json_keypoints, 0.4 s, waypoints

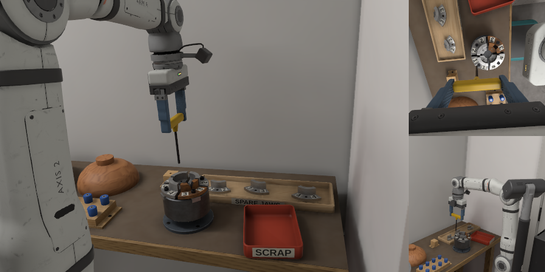R 463 -3 230, -1 0 -100, -100 -1 1, 81. Camera -198 -310 438, 89 32 -32, 31 -95 -8
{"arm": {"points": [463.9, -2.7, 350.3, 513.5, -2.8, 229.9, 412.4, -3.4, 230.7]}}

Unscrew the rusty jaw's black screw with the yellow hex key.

{"arm": {"points": [431.5, -32.8, 350.1, 462.1, -66.8, 230.1, 399.7, 0.0, 230.1]}}
